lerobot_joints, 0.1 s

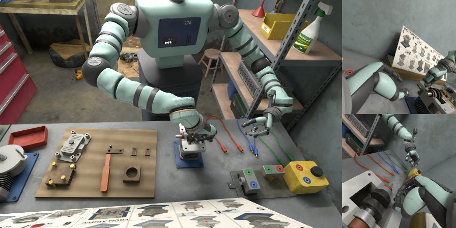R joints 78 42 -71 81 116 -60 -15, 537 -34 131, 0 0 -100, 20 98 0, 0, tips 14 34 89, 17 41 90, 6 37 53. L joints 34 43 -24 84 131 -51 24, 542 136 156, -20 -95 -26, -98 21 0, 12, tips 13 -22 104, 13 -56 105, 5 -37 62. Torso joints 258. Base. Camera 871 -292 678, -65 24 -72, 29 96 6
{"right_j1.pos": 78.2, "right_j2.pos": 42.0, "right_j3.pos": -70.9, "right_j4.pos": 81.3, "right_j5.pos": 116.4, "right_j6.pos": -60.0, "right_j7.pos": -15.0, "right_grip.pos": 0, "right_thumb_x.pos": 14.1, "right_thumb_y.pos": 34.3, "right_thumb_z.pos": 88.9, "right_index_x.pos": 17.1, "right_index_y.pos": 41.4, "right_index_z.pos": 90.3, "right_middle_x.pos": 5.6, "right_middle_y.pos": 37.5, "right_middle_z.pos": 52.8, "left_j1.pos": 33.8, "left_j2.pos": 43.0, "left_j3.pos": -24.4, "left_j4.pos": 84.4, "left_j5.pos": 130.5, "left_j6.pos": -50.7, "left_j7.pos": 23.6, "left_grip.pos": 14, "left_thumb_x.pos": 12.7, "left_thumb_y.pos": -22.3, "left_thumb_z.pos": 104.2, "left_index_x.pos": 12.9, "left_index_y.pos": -56.4, "left_index_z.pos": 105.3, "left_middle_x.pos": 5.5, "left_middle_y.pos": -36.6, "left_middle_z.pos": 62.4, "t1.pos": 258.3, "forward.pos": 0.0, "left.pos": 0.0, "turn_left.pos": 0.0}

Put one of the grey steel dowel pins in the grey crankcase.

{"right_j1.pos": 78.9, "right_j2.pos": 43.5, "right_j3.pos": -70.9, "right_j4.pos": 83.5, "right_j5.pos": 116.3, "right_j6.pos": -60.3, "right_j7.pos": -13.0, "right_grip.pos": 0, "right_thumb_x.pos": 15.8, "right_thumb_y.pos": 42.4, "right_thumb_z.pos": 86.0, "right_index_x.pos": 17.5, "right_index_y.pos": 34.1, "right_index_z.pos": 86.2, "right_middle_x.pos": 5.6, "right_middle_y.pos": 37.5, "right_middle_z.pos": 52.7, "left_j1.pos": 33.4, "left_j2.pos": 43.3, "left_j3.pos": -24.3, "left_j4.pos": 85.3, "left_j5.pos": 130.3, "left_j6.pos": -50.3, "left_j7.pos": 23.9, "left_grip.pos": 15, "left_thumb_x.pos": 12.9, "left_thumb_y.pos": -22.4, "left_thumb_z.pos": 104.4, "left_index_x.pos": 12.5, "left_index_y.pos": -56.0, "left_index_z.pos": 105.1, "left_middle_x.pos": 5.4, "left_middle_y.pos": -36.6, "left_middle_z.pos": 62.6, "t1.pos": 258.5, "forward.pos": 0.1, "left.pos": 0.0, "turn_left.pos": 0.0}
